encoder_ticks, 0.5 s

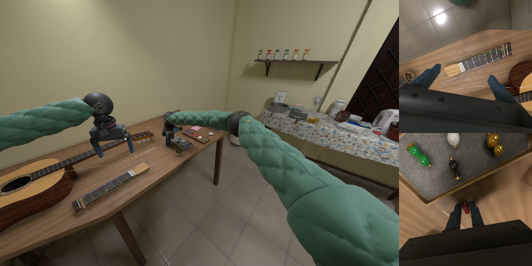R joints 89 13 -104 55 -73 72 -64, 1000 0 15, -4 18 -98, -97 -22 0, 21. L joints 92 51 -81 117 95 -98 66, 685 210 222, 0 0 -100, 0 100 0, 110. Torso joints 558. Camera 153 -19 582, 84 -22 -50, -25 -97 1
3061,2201,866,2674,1218,2873,1314,21,3089,2632,1122,3376,3126,930,2797,110,558

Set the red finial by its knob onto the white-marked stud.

2961,2255,1034,2636,1390,2852,1157,21,3089,2632,1123,3376,3126,930,2796,110,558
